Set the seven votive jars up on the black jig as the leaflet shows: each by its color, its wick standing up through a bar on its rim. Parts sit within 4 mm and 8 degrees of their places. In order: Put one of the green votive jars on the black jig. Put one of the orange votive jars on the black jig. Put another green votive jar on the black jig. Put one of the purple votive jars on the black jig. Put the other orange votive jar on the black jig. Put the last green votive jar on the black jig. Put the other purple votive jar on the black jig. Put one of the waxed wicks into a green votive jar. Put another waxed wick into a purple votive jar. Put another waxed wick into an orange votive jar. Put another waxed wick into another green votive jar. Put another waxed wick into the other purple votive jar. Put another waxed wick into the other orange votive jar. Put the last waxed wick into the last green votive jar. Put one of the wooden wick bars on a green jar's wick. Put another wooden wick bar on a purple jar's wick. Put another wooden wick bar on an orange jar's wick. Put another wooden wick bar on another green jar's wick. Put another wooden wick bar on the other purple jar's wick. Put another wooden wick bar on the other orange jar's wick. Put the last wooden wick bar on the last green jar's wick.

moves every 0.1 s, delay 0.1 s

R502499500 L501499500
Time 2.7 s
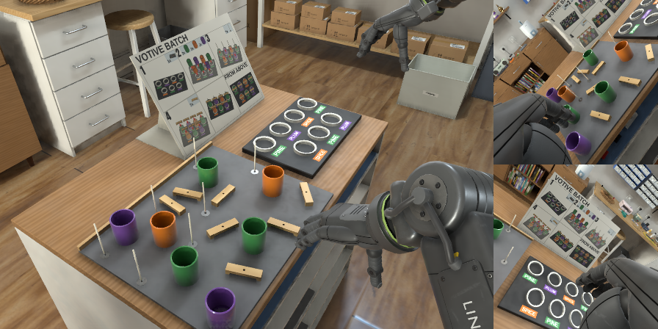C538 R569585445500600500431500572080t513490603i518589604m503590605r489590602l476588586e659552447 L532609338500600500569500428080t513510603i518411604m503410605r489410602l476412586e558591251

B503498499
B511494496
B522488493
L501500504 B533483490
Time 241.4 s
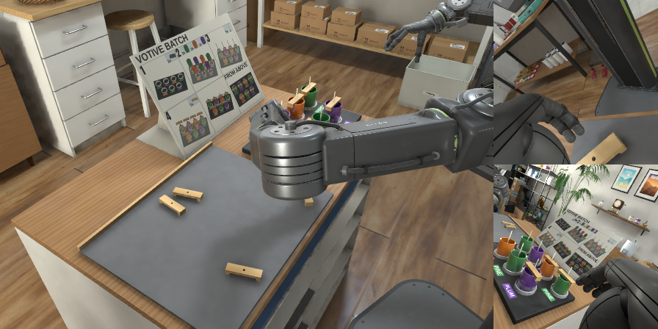C538 R619622542466590472406466505080t513490603i518589604m503590605r489590602l476588586e715589510 L537657431500600500400500490035t513485605i520438605m505437605r492466555l482467550e516587363

L500514499t500496500i500505500m500505500
L500510499t500496500i500505500m500505500
L501505499t500495500i500505500m500505500
Lt500495500i500505500m500505500
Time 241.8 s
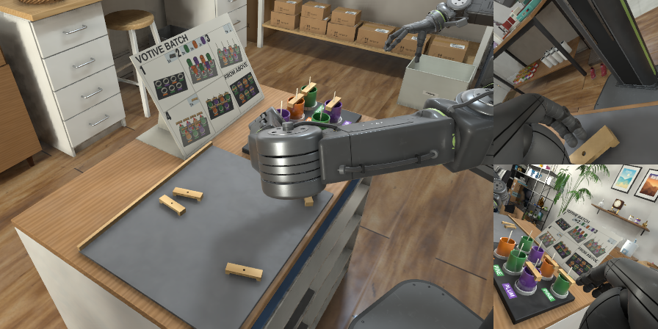C538 R619622542466590472406466505080t513490603i518589604m503590605r489590602l476588586e715589510 L537662431500600500400500490024t513480605i520443605m505443605r492466555l482467550e516589364

Lt500495500i500505500m500505500
Lt500495500i500505500m500506500
Lt500500499i500501500m500503500
Lt500494498i499502499m500502498
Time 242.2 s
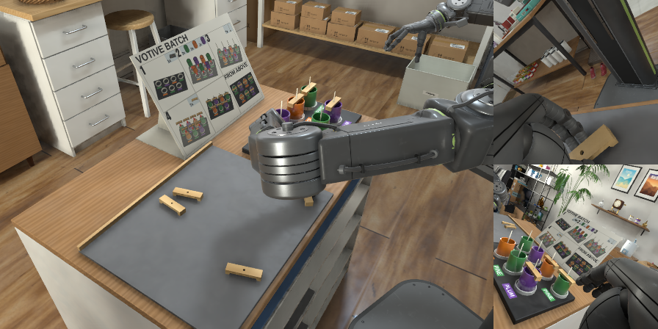C538 R619622542466590472406466505080t513490603i518589604m503590605r489590602l476588586e715589510 L537663431500600500400500490015t513476605i520448606m505448606r492466555l482467550e516589364

Lt501489497i499504499m500503498r500500498l501500498
Li499504498
Lm499504498r500500497
Li499505498m499505498l501500498
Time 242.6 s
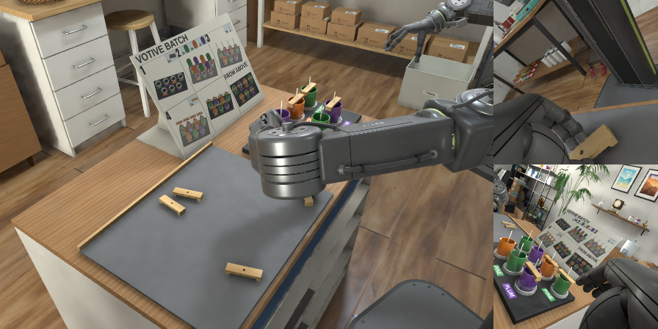C538 R619622542466590472406466505080t513490603i518589604m503590605r489590602l476588586e715589510 L537663431500600500400500490014t513475604i520449606m506448605r492466554l482467549e516589364

Lr500500498
Lr500500498l500500498
L500498499
L500494499r500500498l500500498
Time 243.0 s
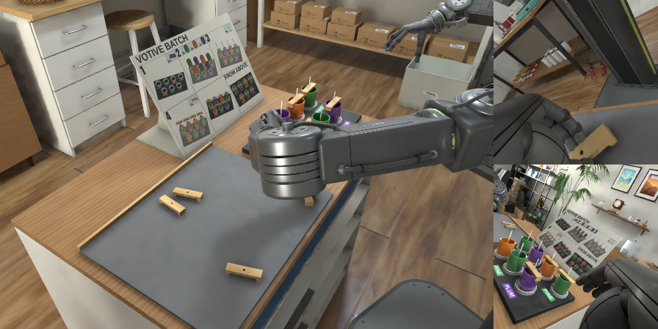C538 R619622542466590472406466505080t513490603i518589604m503590605r489590602l476588586e715589510 L537663431500600500400500490014t513475604i520449605m505449605r492466551l482467546e516589364

L500487499
L501478499r500500498l500499498
L501469501500498500500
L502461504500495500500
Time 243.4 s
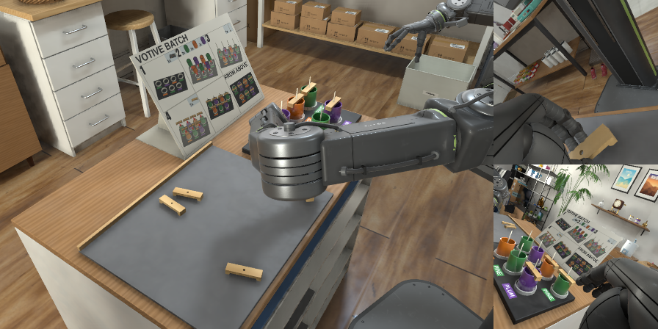C538 R619622542466590472406466505080t513490603i518589604m503590605r489590602l476588586e715589510 L537658431500600500400500490014t513475604i520449605m505449605r492466549l482467544e516588363

L503459508500490500500t500491498r500499499l500499499
L504463513500484500500
L505471517500480500500
L505477520500478500500
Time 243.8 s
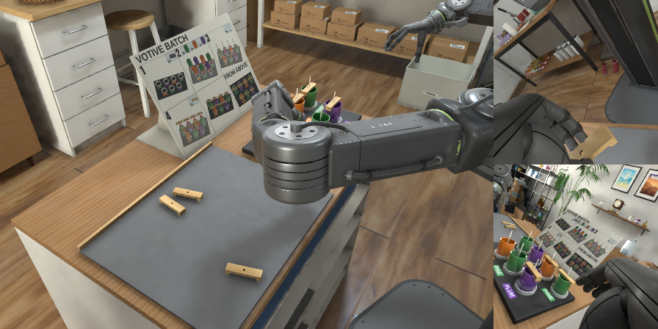C538 R619622542466590472406466505080t513490603i518589604m503590605r489590602l476588586e715589510 L537645434499600500403500478014t512475605i520449605m505449605r492466548l482465543e517585360

Re499500501 L506483520500477499500r500499499l500499500e500493501
L506485520501477499500
L506488520501476499500
L506489520501476500500
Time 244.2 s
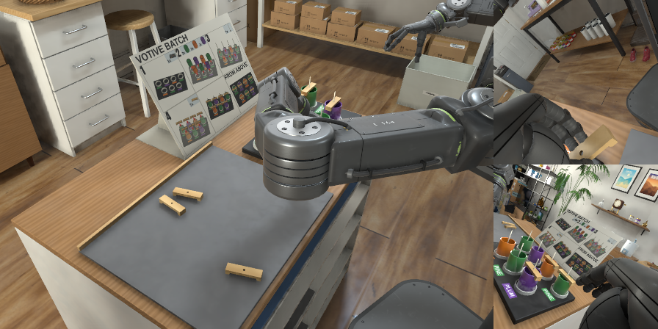C538 R619622542466590472406466505080t513490603i518589604m503590605r489590602l476588586e715589510 L539639441500600500412500453014t512475605i520449605m505449605r492465547l482465543e517583360

L505491521500476500500
L505492521501477500500
L505493521501477500500
L506494520501477500500
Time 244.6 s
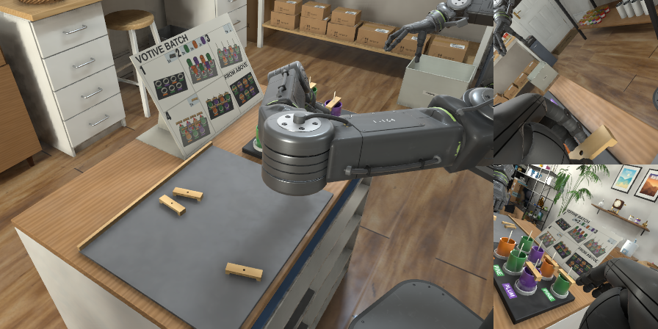C538 R619622542466590472406466505080t513490603i518589604m503590605r489590602l476588586e715589510 L541636448500600500428500430014t512475605i520449605m505449605r492465547l482465543e517582361

L506494520500477500500
L506495520500477500500
L506495520501476500500e497492513
L505496520501476500500e497491514
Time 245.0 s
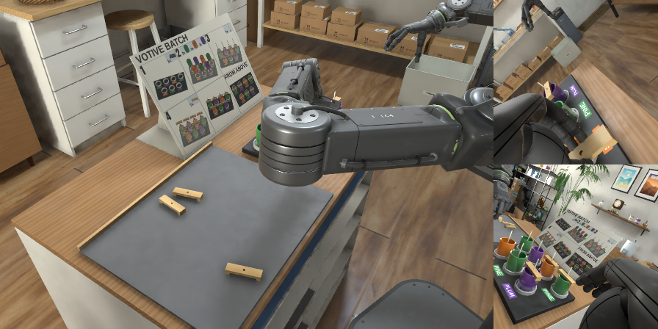C538 R619622542466590472406466505080t513490603i518589604m503590605r489590602l476588586e715589510 L543634456500600499450499413014t512475605i520449605m505449605r492465547l482465543e516581364

L506496520501476500500e497490517
L506496520501477500500e497492520
L506496520501477500500e498491524
L506496521501477500500
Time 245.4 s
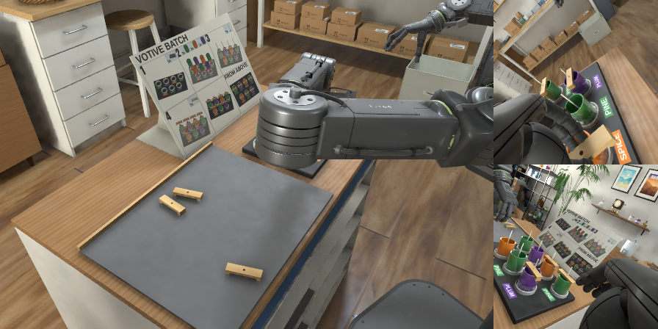C538 R619622542466590472406466505080t513490603i518589604m503590605r489590602l476588586e715589510 L545633463500600500475500403014t512475605i520449605m505449605r492465547l482465543e515578369

L505497521500476500500
L506498520500476500500
L506498520500476500500
L506498520501476500500
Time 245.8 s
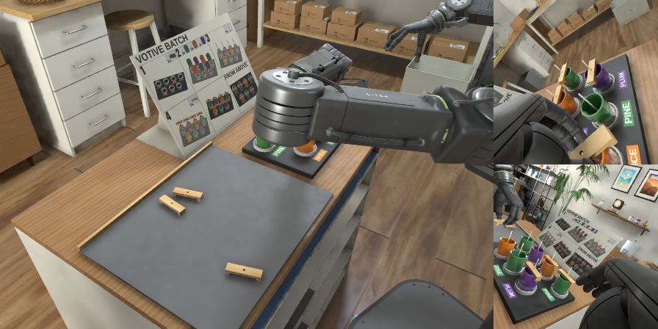C538 R619622542466590472406466505080t513490603i518589604m503590605r489590602l476588586e715589510 L546633470500600499503499400014t512475605i520449605m505449605r492465547l482465543e515575378

L506498521501476500500
L505498521501476500500
L505498521501477500500
L505498520501477501500e507493538
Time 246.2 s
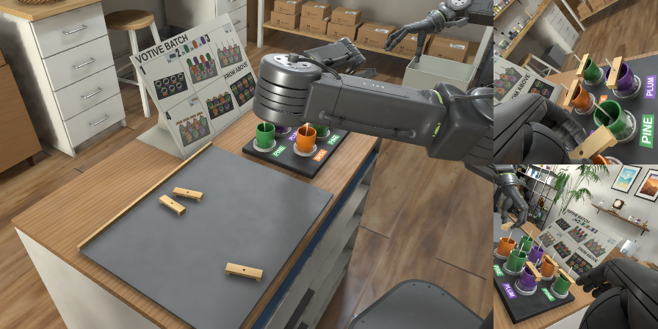C538 R619622542466590472406466505080t513490603i518589604m503590605r489590602l476588586e715589510 L548632477500600500530500405014t512475605i520449605m505449605r492465547l482465543e515574390

L506499520501477501500
L506499520501476501500
L506499520500476500500e514487540
L506499520500477500500e518483541
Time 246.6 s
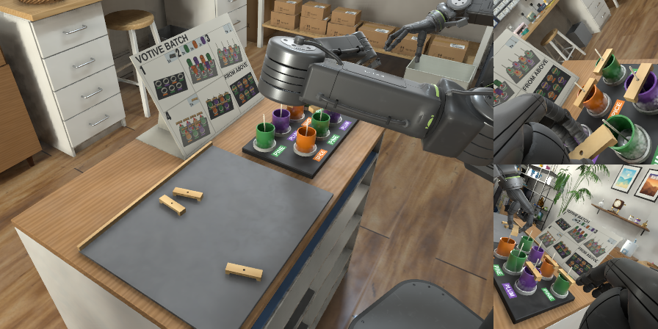C538 R619622542466590472406466505080t513490603i518589604m503590605r489590602l476588586e715589510 L550632484500600500555500417014t512475605i520449605m505449605r492465547l482465543e518572403

L505499520500477500500e521479540
L505499519500478500500e522481537
L504499516501481501500e522482532
L504499513501484501500e519486526
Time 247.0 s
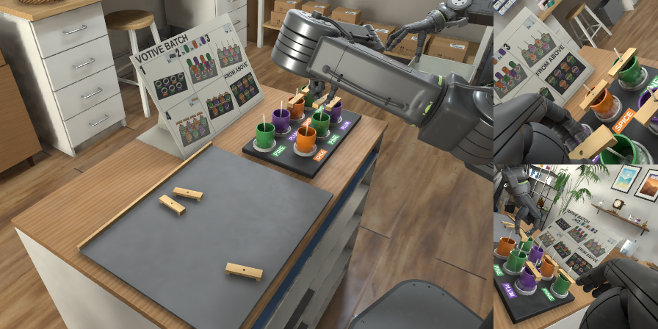C538 R619622542466590472406466505080t513490603i518589604m503590605r489590602l476588586e715589510 L552632491500600500575500434014t512475605i520449605m505449605r492465547l482465543e524566416

L502499509501488501500e515489519
L501499505500492500500e512491513
L500499503e508493508
L500499501500498500500
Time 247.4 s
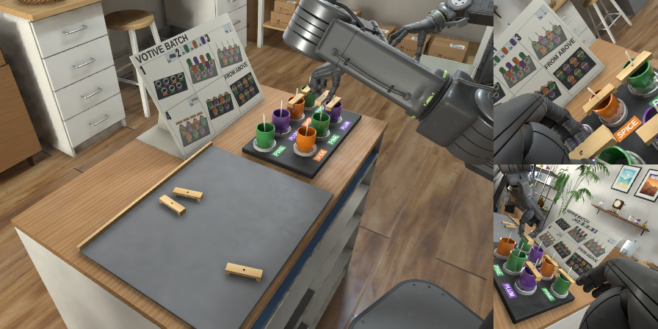C538 R619622542466590472406466505080t513490603i518589604m503590605r489590602l476588586e715589510 L552632495500600500583500445014t512475605i520449605m505449605r492465547l482465543e530562423

hold
hold
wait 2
L500499498t501490497i500504499m500504498r499499500
L500499497
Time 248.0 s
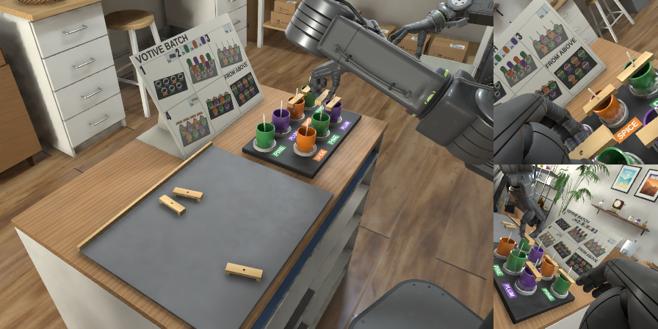C538 R619622542466590472406466505080t513490603i518589604m503590605r489590602l476588586e715589510 L553632495500600500584500446014t512475605i520449605m505449605r492465547l482465543e531560424

hold
hold
hold
L500503499500501500500e501499501
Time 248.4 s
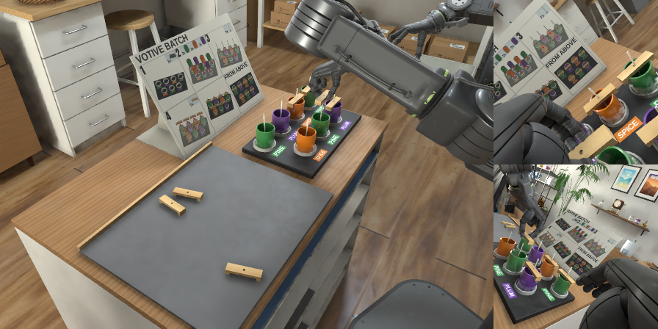C538 R619622542466590472406466505080t513490603i518589604m503590605r489590602l476588586e715589510 L553632495500600500584500446014t512475604i520448605m505448605r491464547l481464543e531560424

L500507499e503498503
L500512499500502500500e505497505
L500516499e504500506
L500519499e503505507
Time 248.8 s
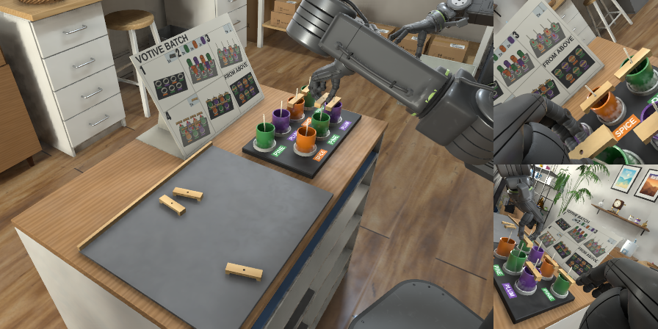C538 R619622542466590472406466505080t513490603i518589604m503590605r489590602l476588586e715589510 L553635495500600500583500444014t512475604i520448605m505448605r491464547l481464543e532560425

L500520498
L500520498
L500519498
L500517499
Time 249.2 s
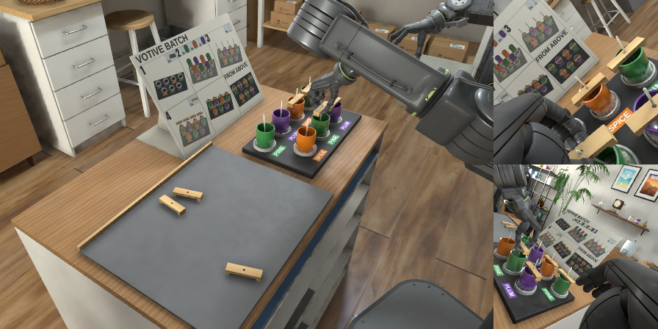C538 R619622542466590472406466505080t513490603i518589604m503590605r489590602l476588586e715589510 L553642495500600500583500444014t512475604i520448605m505448605r491464547l481464543e532562427

L500514499
L500510498
L500506498
L500503498
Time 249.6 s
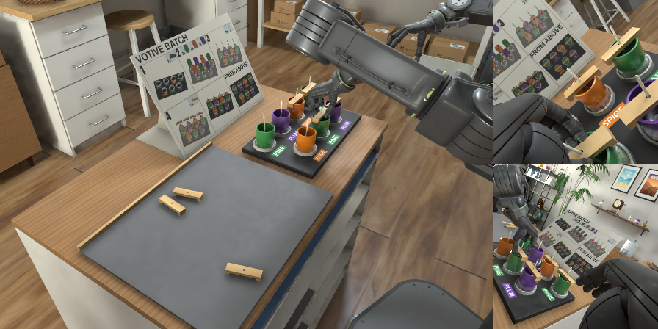C538 R619622542466590472406466505080t513490603i518589604m503590605r489590602l476588586e715589510 L553646495500600500583500444014t512475604i520448605m505448605r491464547l481464543e532565428

hold
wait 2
L500500499t501493498i499504499m500503499
L500501499t500498500i500501500m500501500
Lt500501500i500499500m500499500
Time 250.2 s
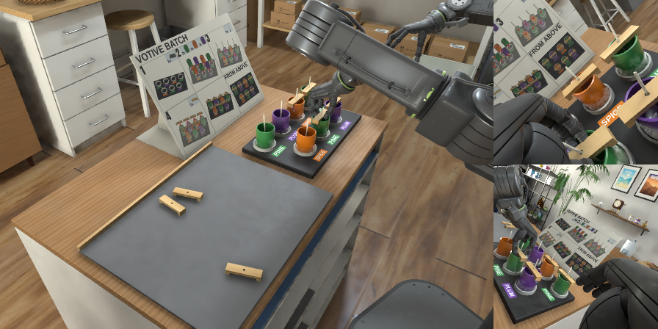C538 R619622542466590472406466505080t513490603i518589604m503590605r489590602l476588586e715589510 L553647495500600500583500444014t512475604i520448605m505448605r491464547l481464543e532566428

Lt500501500i500499500m500499500
Lt500501500i500498500m500498500
L500498499t500502500i500497500m500497500
L500494498t500505500i500493500m500494500r500501501l500501501
L499487498t500511500i500489500m500489500r500500503
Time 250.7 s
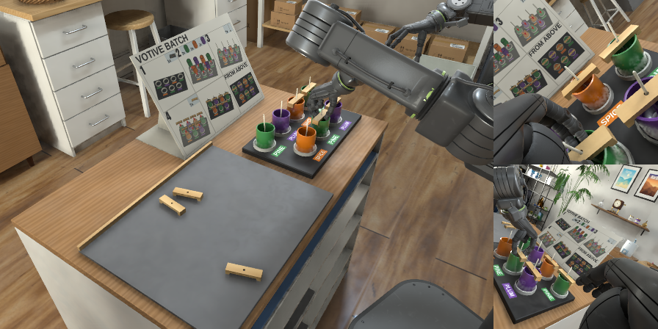C538 R619622542466590472406466505080t513490603i518589604m503590605r489590602l476588586e715589510 L553647495500600500583500444019t512477605i520446605m505446605r491464547l481464543e532566428

L498478496500501499500i500490500m500490500r500501505l500501503e499486492
L495472492500502499500r500501503l501502505
L487471480500506500500m500497500r501502503l501501503
L478475468500510500500r500501503l500500502
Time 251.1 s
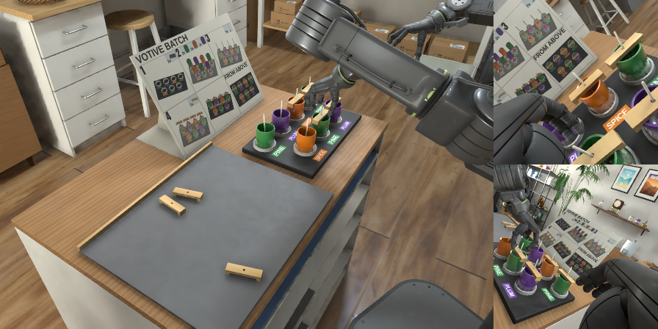C538 R619622542466590471406466505080t513490603i518589604m503590605r489590602l476588586e715589510 L552641494500600500582500443040t512487605i520435605m505434605r491465552l481466546e532562426

L469482456500513500500l500500501
L466488448500516500500r500500502l501501502
L465493444499517500500e471513418
L466496442499517500500r500500501e475528411
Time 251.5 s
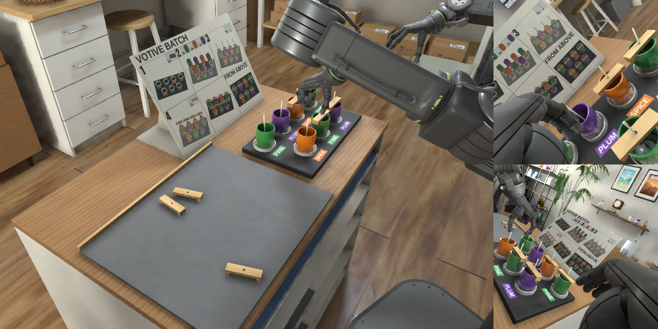C538 R619622542466590471406466505080t513490603i518589604m503590605r489590602l476588586e715589510 L543634482500600500574500433042t512488605i520434605m505433605r491466554l482467549e523559407

L467498442499517500500e482539407
L468500441500517500500e493543405
L469501440500518500500e505545406
L470501440500518500500e516545408
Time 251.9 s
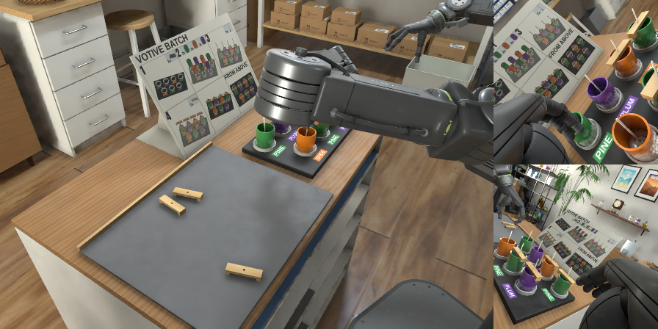C538 R619622542466590471406466505080t513490603i518589604m503590605r489590602l476588586e715589510 L532633463500600500559500419042t512488605i520434605m505433605r492466555l482468550e516570376

L471501439499518500500
L471502439499517500500
L473502438500517500500
L474503438500518500500e543537442
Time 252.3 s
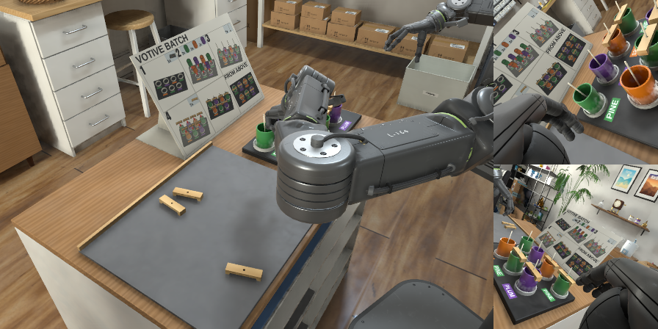C538 R619622542466590472406466505080t513490603i518589604m503590605r489590602l476588586e715589510 L521634443500600500540500409042t512488605i520434605m505433605r492466555l482468550e523584346

L476504438500518500500e543536453
L477505438499518500500
L479507438499518500500
L480508437499518500500
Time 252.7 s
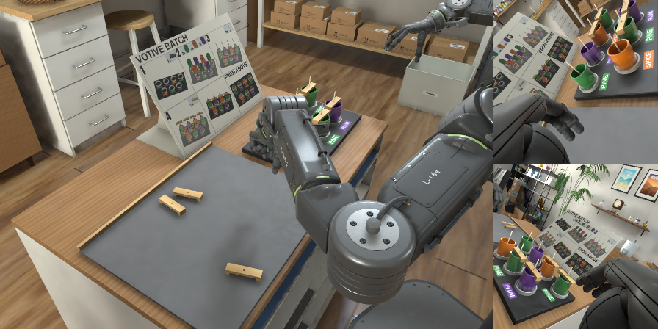C538 R619622542466590472406466505080t513490603i518589604m503590605r489590602l476588586e714589511 L513635422500600501521500402042t512488605i520434605m505433605r492466555l482468550e538596328

L481510436499518500500
L482512436500518500500e525505484
L483515437499518500500e519493486
L484519438499517500500e513481488
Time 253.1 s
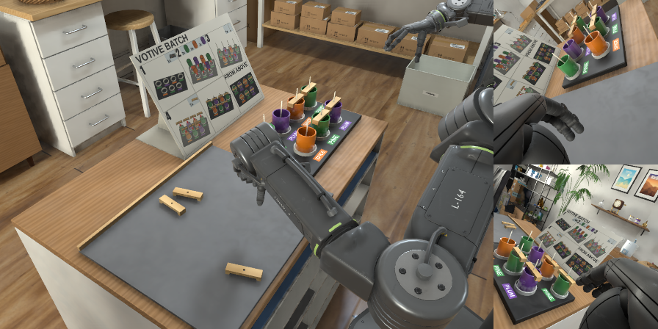C538 R619622542466590472406466505080t513490603i518589604m503590605r489590602l476588586e714589511 L506638401500600501500501400042t512488605i520434605m505433605r492466555l482468550e549602320

L486525441499516500500e508478491
L488529447499514500500e504479494
L492531460499511500500e497482499
L495530473499507500500e494490502
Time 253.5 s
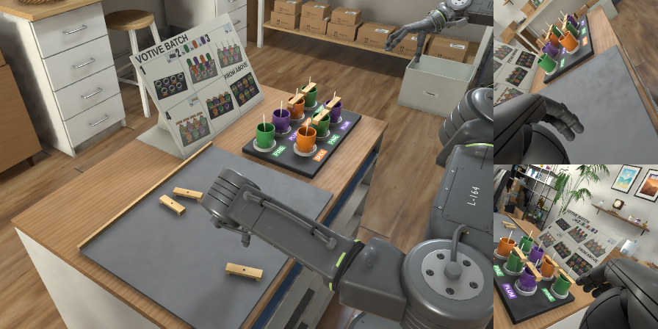C538 R619622542466590472406466505080t513490603i518589604m503590605r489590602l476588586e714589511 L501646381500600501482501402042t512488605i520434605m505433605r492466555l482468550e553596316

L498524485499504500500
L499517492
L501509497
L501504499
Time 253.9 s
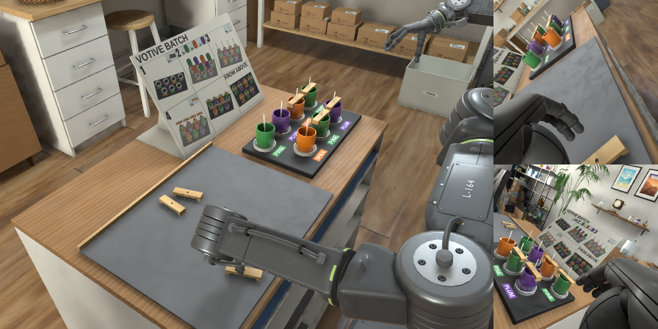C538 R619622542466590472406466505080t513490603i518589604m503590605r489590602l476588586e714589511 L499655374500600500475501403042t512488605i520434605m505433605r492466555l482468550e552594316

L501501500
hold
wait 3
L501499501
hold
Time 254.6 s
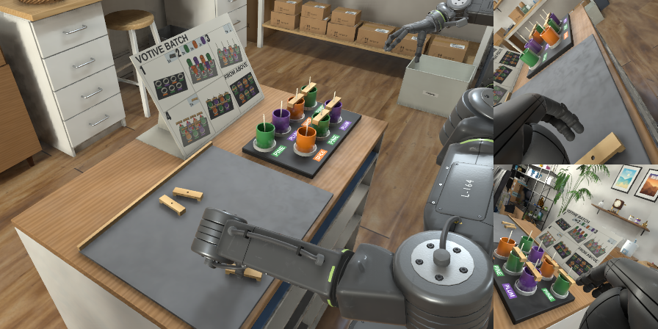C538 R619622542466590472406466505080t513490603i518589604m503590605r489590602l476588586e714589511 L499656374500600500475500403042t512488605i520434605m505433605r492466555l482468550e552594316

hold
hold
L501503500t501497500i500503500m500503500
L500508500t501495500i500505500m500505500
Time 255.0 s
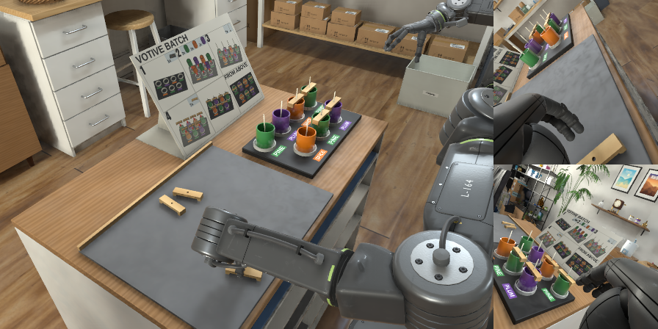C538 R619622542466590472406466505080t513490603i518589604m503590605r489590602l476588586e714589511 L499656374500600500475500403042t512488605i520434605m505433605r492466555l482468550e552594316

L500512500t500495500i500505500m500505500
L500515500t500495500i500506500m500505500
L501513499t500496500i500506500m500505500
L501509499t500496500i500506500m500505500
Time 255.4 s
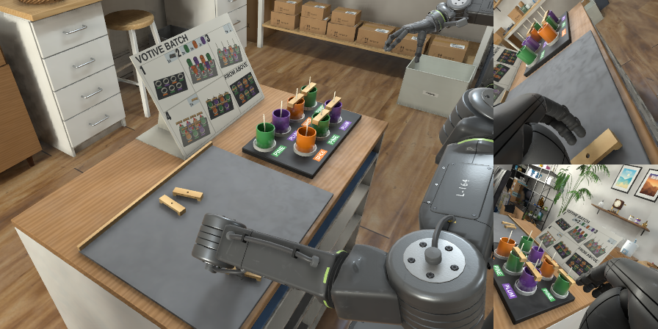C538 R619622542466590472406466505080t513490603i518589604m503590605r489590602l476588586e714589511 L499661374500600500475500403029t513482605i520441606m505440605r492466555l482468550e551594317

L501504499t500495500i500506500m500505500
Lt500495500i500506500m500505500
Lt500495500i500506500m500505500
Lt500495500i499506500m500505500
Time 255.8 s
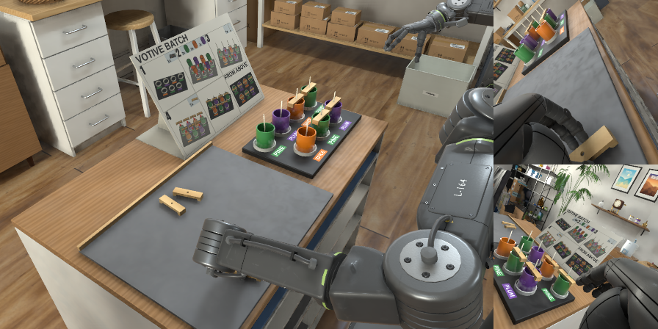C538 R619622542466590472406466505080t513490603i518589604m503590605r489590602l476588586e714589511 L499662374500600500475500403017t513477605i521448606m505446605r492466555l482468550e550595317

Lt500500499i499501500m500506500
Lt500497499i499503499m500501499
Lt501491498i499505498m500502498r500500499
Lt501487497i499506498m500503498r500500497l500500498
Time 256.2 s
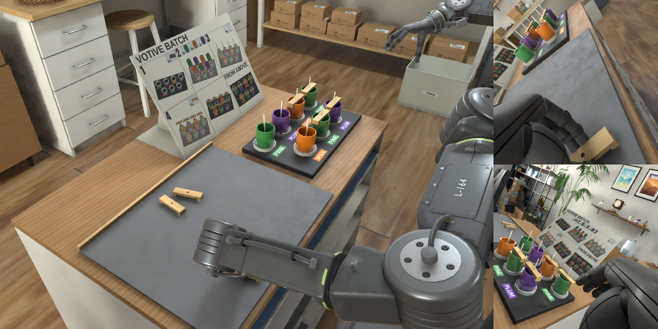C538 R619622542466590472406466505080t513490603i518589604m503590605r489590602l476588586e714589511 L499662374500600500475500403015t513478605i520450606m505449605r492466555l482468550e550595317

hold
Li499506498l501500498
Lr500500498l501499498
Lr500500498
L501498500
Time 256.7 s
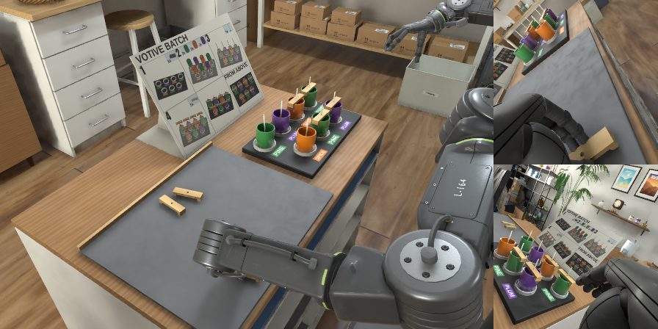C538 R619622542466590472406466505080t513490603i518589604m503590605r489590602l476588586e714589511 L499662374500600500475500403014t512476605i520450606m506449605r492466552l483467547e550595317

L501494500r500500498l500500498
L501487499
L501477499
L501468504500499500500r500499498l500499498
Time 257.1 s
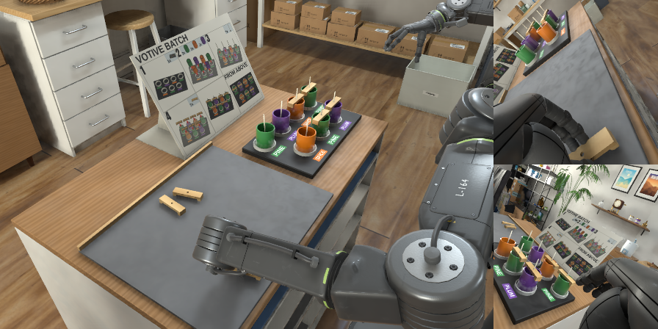C538 R619622542466590472406466505080t513490603i518589604m503590605r489590602l476588586e714589511 L499660374500600500475500403014t512476605i520450606m506449605r492467550l482467545e551594317

L503462513500497500500
L506461525500493500500
L509464539500489500500e499495500
L511469550500486500500m499505498r500499499l500499500
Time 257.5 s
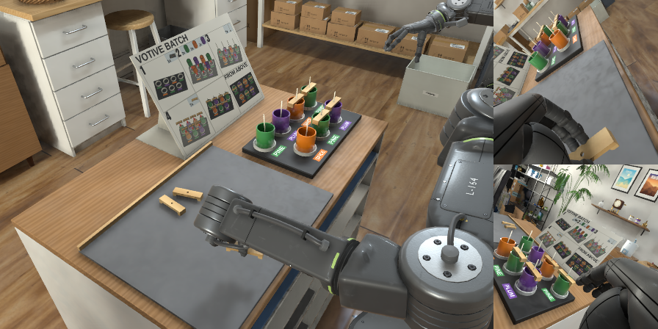C538 R619622542466590472406466505080t513490603i518589604m503590605r489590602l476588586e714589511 L500648379500600500480500402014t512476605i520450606m506449605r492466548l482466543e552592316

L512475557501484500500
L513480560501483500500
L513483561501482500500
L513486562501482500500
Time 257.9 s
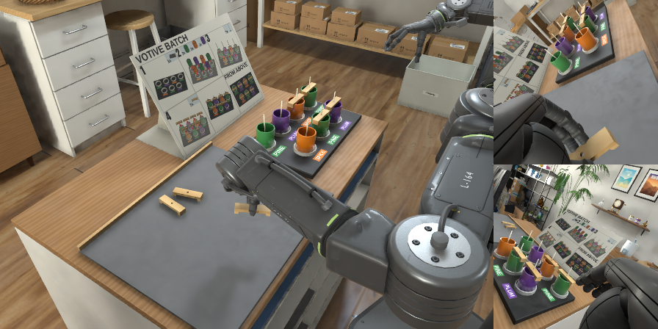C538 R619622542466590472406466505080t513490603i518589604m503590605r489590602l476588586e714589511 L504640398500600499499499400014t512476605i520450606m505449605r492465547l482465543e549589318

L513488563501482500500
L514490563501483500500
L514492563501482500500
L514493563502482501500
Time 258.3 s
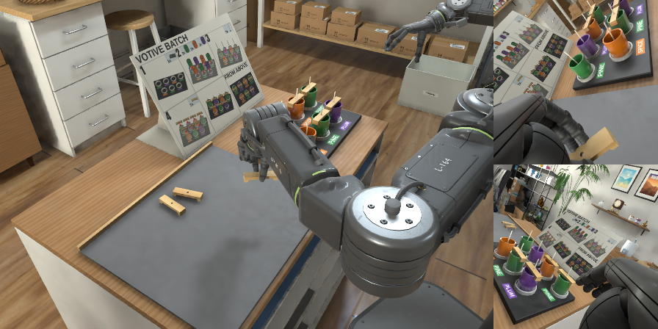C538 R619622542466590472406466505080t513490603i518589604m503590605r489590602l476588586e714589511 L508636419500600499519498402014t512476605i520450606m505449605r492465547l482465543e538586326

L514494563502482501500
L513494563501482501500
L513494563501482501500
L513495564501482501500
